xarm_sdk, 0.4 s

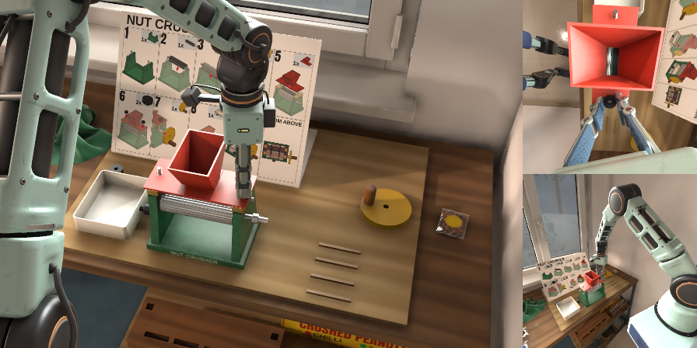R 548 84 178, 0 1 -100, 82 57 0, 25. Base. Camera -100 -344 948, 61 37 -70, 52 -85 0
arm.set_servo_cartesian([547.8, 84.3, 178.4, -180.0, -0.4, 124.5])
arm.set_gripper_position(155)
base.move(0.0, 0.0, 0.0)

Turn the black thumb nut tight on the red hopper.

arm.set_servo_cartesian([548.7, 84.3, 179.5, -179.8, 0.0, 73.8])
arm.set_gripper_position(136)
base.move(0.0, -0.1, 0.0)
